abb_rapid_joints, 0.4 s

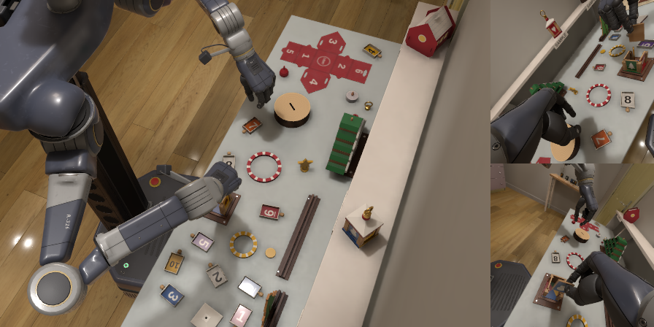R joints 74 74 -101 117 99 -59 -30, 329 -138 151, -18 9 -98, 34 94 2, 0, tips 15 37 124, 17 52 126, 6 44 71, -10 40 63, -21 39 57. L joints 75 61 -98 129 51 -67 17, 374 146 152, 0 0 -100, -80 60 0, 8, tips 15 -30 124, 16 -63 125, 7 -44 75, -10 -41 66, -22 -39 60. Torso joints 593. Base. Camera 566 -665 1208, -14 49 -86, 98 21 -4
T_ROB_R: MoveAbsJ [73.9,73.7,-101.0,117.0,99.0,-58.8,-30.2], vmax, fine, tool0;
T_ROB_R: g_MoveTo 0.0;
T_ROB_R: Set_thumb [15.2,37.2,124.0];
T_ROB_R: Set_index [16.9,52.2,125.8];
T_ROB_R: Set_middle [6.5,43.9,71.0];
T_ROB_R: Set_ring [-9.7,40.2,62.8];
T_ROB_R: Set_little [-21.3,39.3,56.6];
T_ROB_L: MoveAbsJ [75.0,60.5,-98.4,128.7,51.2,-66.5,17.1], vmax, fine, tool0;
T_ROB_L: g_MoveTo 8.0;
T_ROB_L: Set_thumb [14.8,-30.5,124.2];
T_ROB_L: Set_index [15.7,-63.1,125.3];
T_ROB_L: Set_middle [6.6,-43.9,74.6];
T_ROB_L: Set_ring [-9.7,-40.7,65.7];
T_ROB_L: Set_little [-21.7,-39.3,59.5];
Set_torso [593.2];
Set_base [0.0,0.0,0.0];

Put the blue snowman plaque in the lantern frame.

T_ROB_R: MoveAbsJ [74.0,70.0,-105.7,114.7,95.4,-57.1,-33.6], vmax, fine, tool0;
T_ROB_R: g_MoveTo 0.2;
T_ROB_R: Set_thumb [15.3,39.7,123.3];
T_ROB_R: Set_index [17.3,49.1,124.8];
T_ROB_R: Set_middle [6.5,43.9,69.9];
T_ROB_R: Set_ring [-9.7,40.3,62.7];
T_ROB_R: Set_little [-20.9,39.3,57.0];
T_ROB_L: MoveAbsJ [75.0,60.6,-98.4,128.8,51.2,-66.5,17.1], vmax, fine, tool0;
T_ROB_L: g_MoveTo 7.5;
T_ROB_L: Set_thumb [14.9,-30.9,123.9];
T_ROB_L: Set_index [15.6,-63.2,125.2];
T_ROB_L: Set_middle [6.6,-43.9,74.7];
T_ROB_L: Set_little [-21.5,-39.3,59.6];
